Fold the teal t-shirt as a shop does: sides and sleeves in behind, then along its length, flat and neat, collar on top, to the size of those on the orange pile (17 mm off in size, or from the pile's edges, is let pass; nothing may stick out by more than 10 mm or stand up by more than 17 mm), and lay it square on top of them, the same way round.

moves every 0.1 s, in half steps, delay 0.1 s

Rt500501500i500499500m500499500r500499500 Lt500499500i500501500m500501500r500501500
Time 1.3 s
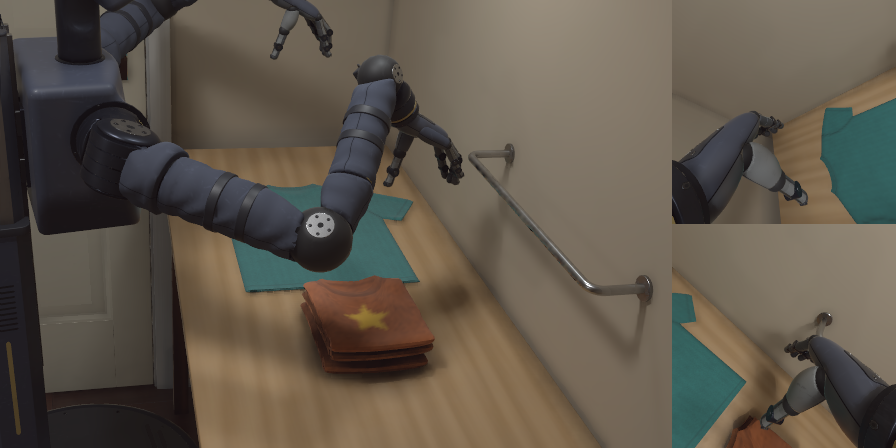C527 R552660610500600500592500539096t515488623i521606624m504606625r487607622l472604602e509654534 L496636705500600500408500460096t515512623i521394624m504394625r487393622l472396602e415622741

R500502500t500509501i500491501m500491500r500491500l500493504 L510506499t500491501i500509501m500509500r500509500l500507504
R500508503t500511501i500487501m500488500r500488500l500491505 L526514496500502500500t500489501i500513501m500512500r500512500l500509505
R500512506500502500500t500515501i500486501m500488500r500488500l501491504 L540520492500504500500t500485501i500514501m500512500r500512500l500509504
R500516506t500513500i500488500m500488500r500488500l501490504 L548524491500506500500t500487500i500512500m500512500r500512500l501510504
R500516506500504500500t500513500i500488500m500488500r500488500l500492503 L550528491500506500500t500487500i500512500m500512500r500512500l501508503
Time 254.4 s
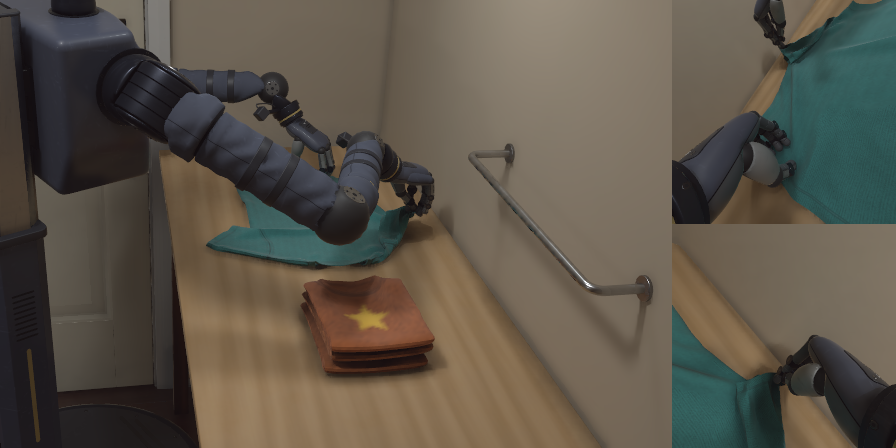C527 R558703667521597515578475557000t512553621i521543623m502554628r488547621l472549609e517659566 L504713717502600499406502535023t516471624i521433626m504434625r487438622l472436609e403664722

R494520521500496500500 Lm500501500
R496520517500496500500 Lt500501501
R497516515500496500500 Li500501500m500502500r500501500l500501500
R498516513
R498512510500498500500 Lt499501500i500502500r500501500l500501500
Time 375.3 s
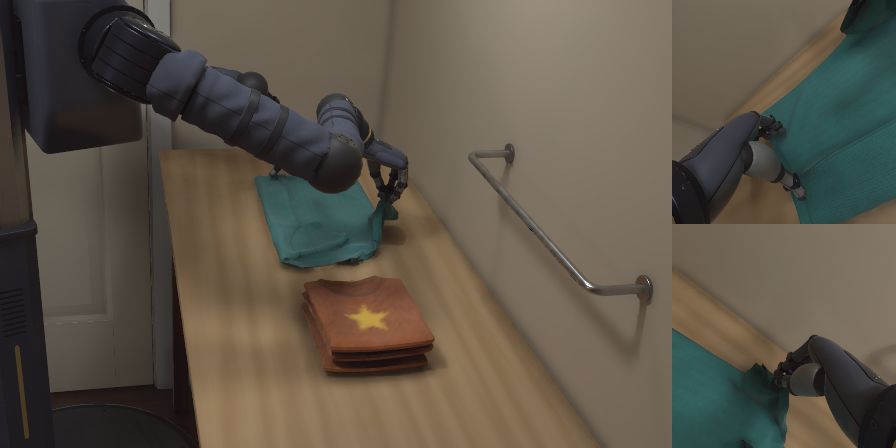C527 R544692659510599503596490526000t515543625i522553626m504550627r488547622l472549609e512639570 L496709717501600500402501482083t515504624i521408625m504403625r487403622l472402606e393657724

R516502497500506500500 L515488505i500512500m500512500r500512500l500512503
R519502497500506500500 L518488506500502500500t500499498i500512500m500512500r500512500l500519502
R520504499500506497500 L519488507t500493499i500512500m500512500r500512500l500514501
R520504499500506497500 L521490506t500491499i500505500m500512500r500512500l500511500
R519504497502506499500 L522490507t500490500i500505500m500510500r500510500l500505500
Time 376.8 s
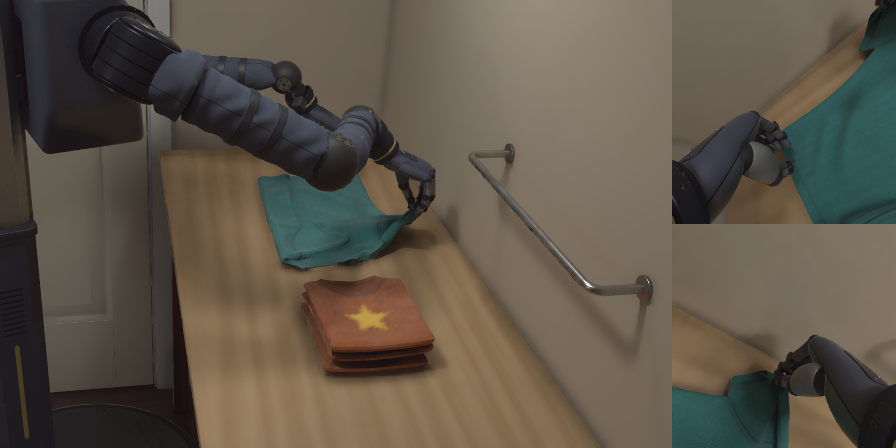C527 R559697657515599501599485508000t516543625i522553626m504550627r488547622l472549609e511641575 L515704723502600500401502484015t516466622i521438624m504435624r487431622l472429609e410653721

R513510500500506497500 L528506508
R511510498500506497500 L525508508
R511510498500506497500 L524508506
R511510498502506499500 L522508505
R508510501500504500500 L522508505
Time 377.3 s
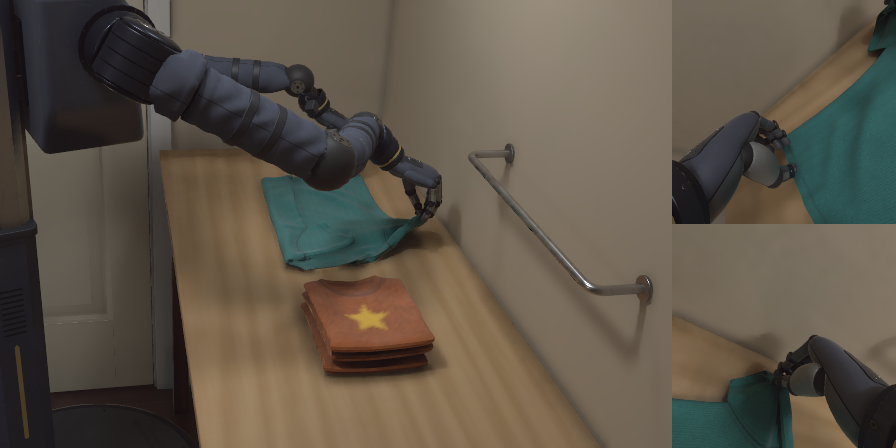C527 R563700656517599500599483502000t516543625i522553626m504550627r488547622l472549609e510642578 L522706725502600500401502485028t515475624i521432626m504432625r487431622l472429609e418651718

R508510501499504498500 L519508507
R507508502500504497500 L517508504
L508504503
R500500500
hold
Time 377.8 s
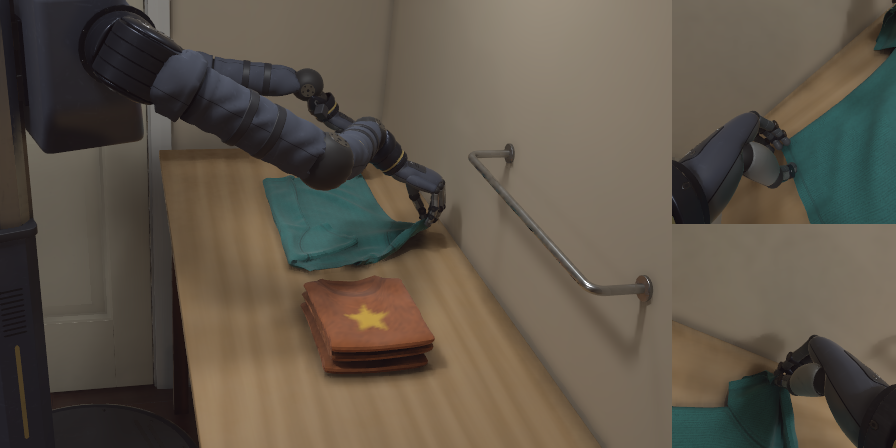C527 R565703657518598500598482499000t516543625i522553626m504550627r488547622l472549609e509643580 L527708726502600500401502485028t515475624i521432626m504432625r487431622l472429609e423650715

hold
L500500500500502500500
hold
hold
L504500499
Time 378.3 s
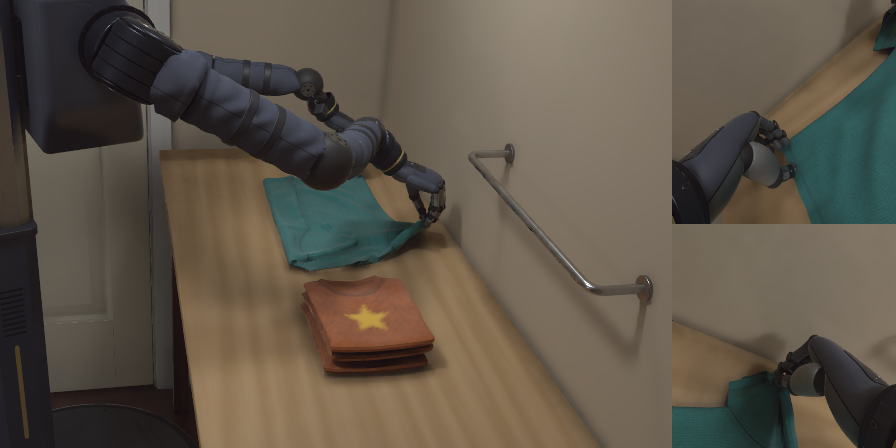C527 R565702656518598500598482499000t516543625i522553626m504550627r488547622l472549609e509643580 L527708726502600500401502486028t515475624i521432626m504432625r487431622l472429609e423650715

L510500499
L513500500500498500500
L510502499
L510504499
L510502499500498497500
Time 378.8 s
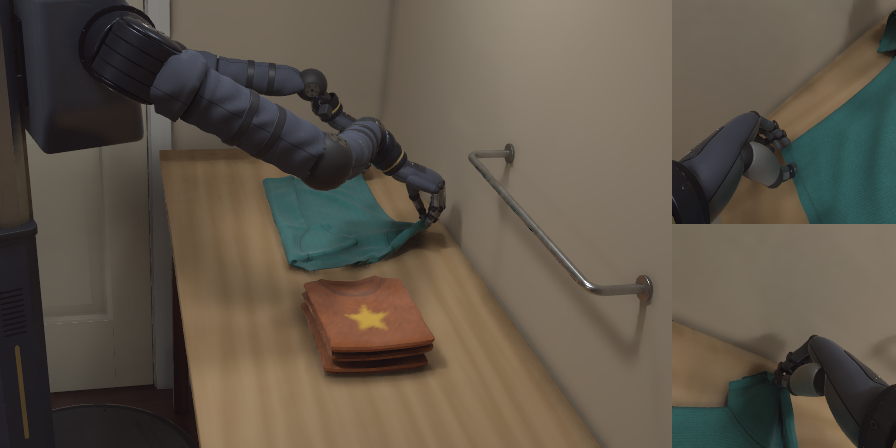C527 R565703656518598500598482499000t516543625i522553626m504550627r488547622l472549609e509643580 L529708726502600500401502485028t515475624i521432626m504432625r487431622l472429609e426649713

L510502499
L510506499500498500500
L510506499
L507508499
L503508500502498499500
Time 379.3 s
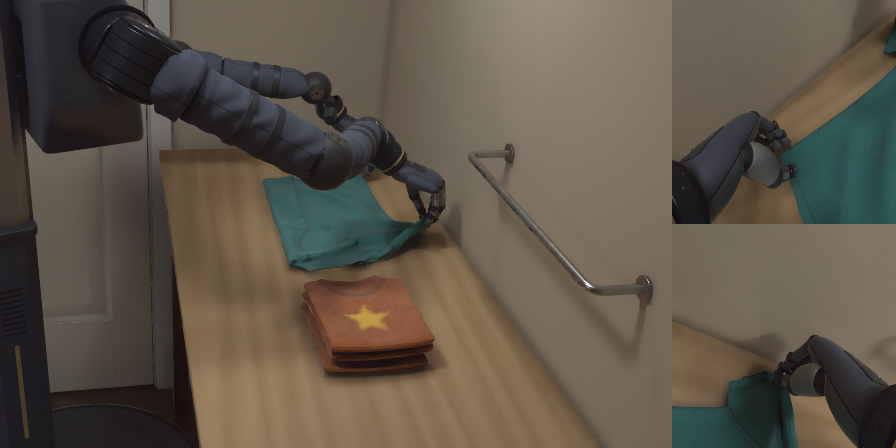C527 R565702656518598500598482499000t516543625i522553626m504550627r488547622l472549609e509643580 L532710726503600500401503484028t515475624i521432626m504432625r487431622l472429609e429648711

L503508500
L500510500
L500508500
L500508500
L500508500
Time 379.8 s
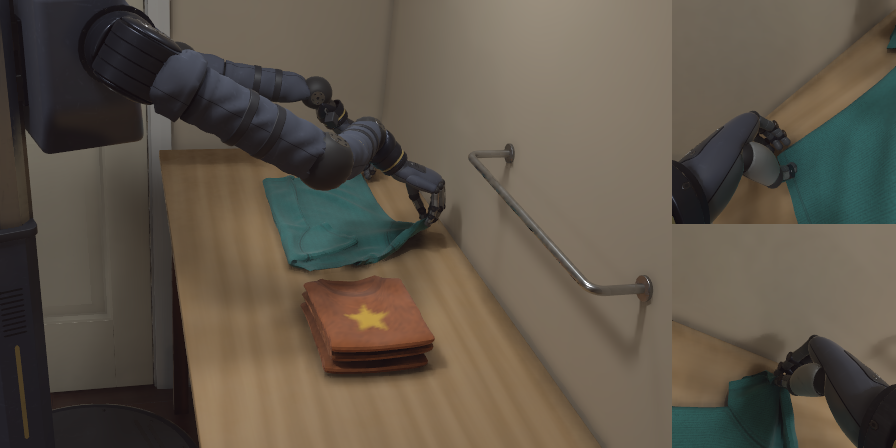C527 R565702656518598500598482499000t516543625i522553626m504550627r488547622l472549609e509643580 L533712726503600501402503483028t515475624i521432626m504432625r487431622l472429609e430649710

L500508500
hold
L500500500
hold
hold
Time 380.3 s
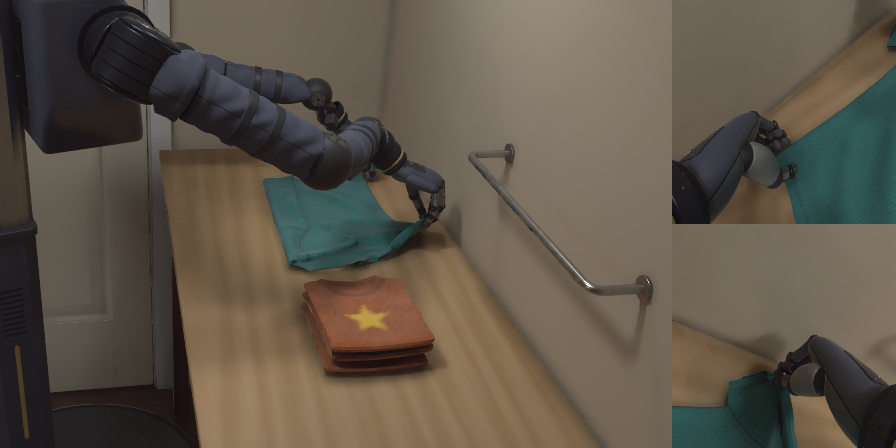C527 R565702656518598500598482499000t516543625i522553626m504550627r488547622l472549609e509643580 L533713726503600501402503483028t515475624i521432626m504432625r487431622l472429609e431648709

Lt501500500
hold
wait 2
L500502500
L500504500
L500506500
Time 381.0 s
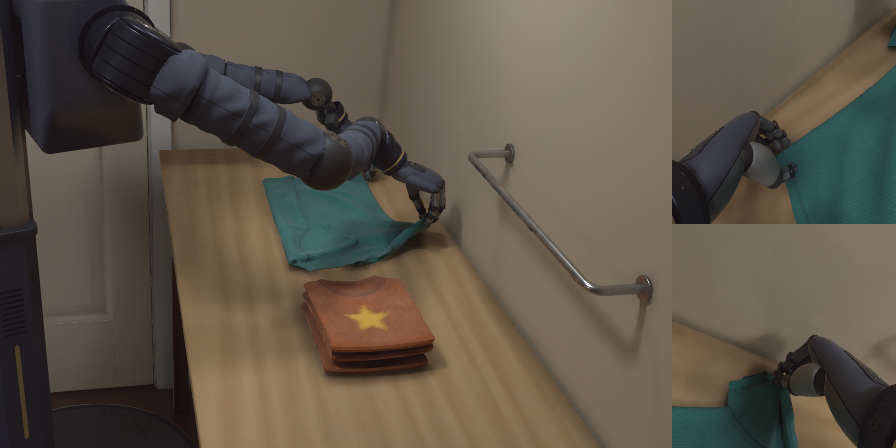C527 R565702656518598500598482499000t516543625i522553626m504550627r488547622l472549609e509643580 L533713726503600501402503483028t515475624i521432626m504432625r487431622l472429609e430649709

hold
Lt500499501
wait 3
Lt501497500i500502500r500501500l500501500
L497508500t500492499i500506499m500504500r500505500l500505500
L496508498
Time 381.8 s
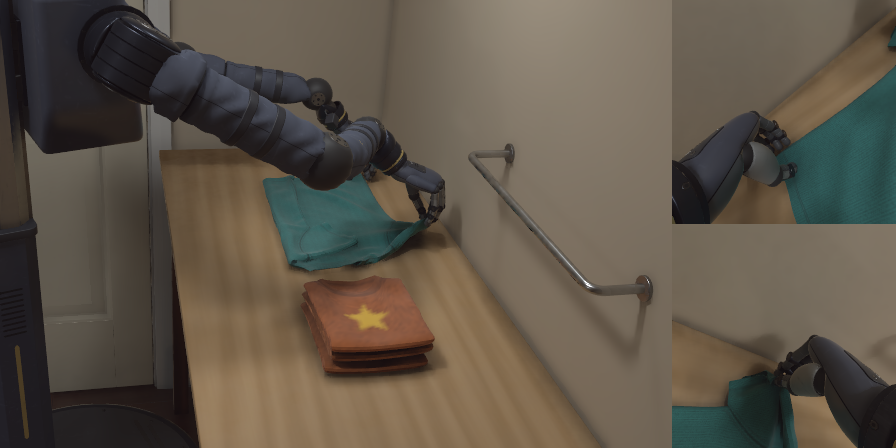C527 R565702656518598500598482499000t516543625i522553626m504550627r488547622l472549609e509643580 L533713726503600501402503483028t515474625i521432626m504432625r487431622l472429609e431648709

L494508500i500506500m500504500r500505500l500505500
L494508500t500495500m500504501r500505500l500506500
L494506500i500504500m500504500r500505500l500506500
L494508500t500496500i500505500m500505500r500505500l501506500
L494508500t500495500i500505500m500506500r500505500l501506500
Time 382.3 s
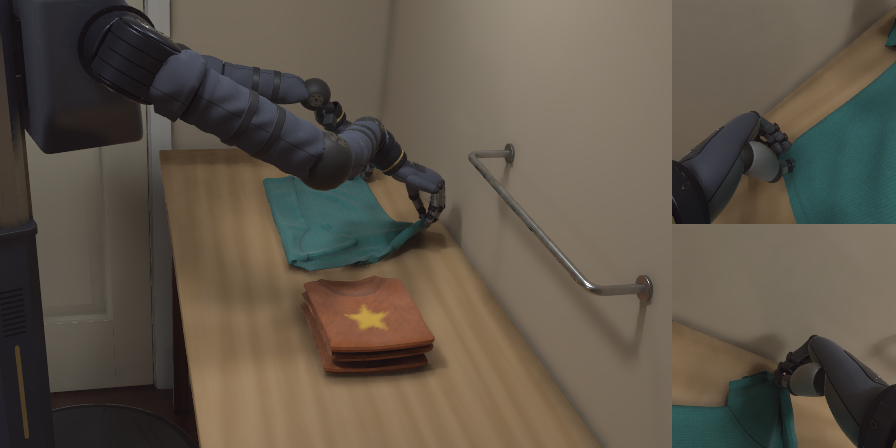C527 R565702656518598500598482499000t516543625i522553626m504550627r488547622l472549609e509643580 L532713725503600501402503483013t515466625i521440626m504438626r487439622l472438609e429649710

L493508501t500495500i500505500r500505500l500506500
L493508501t500495500i500506500m500505500r500505500l500506500
L494508500t500495500i500506500m500506500r500505500l500506500
L494510500t500495500i500506499m500506500r500506500l500506500
L493510501t501493500i500508498m500506500r500506500
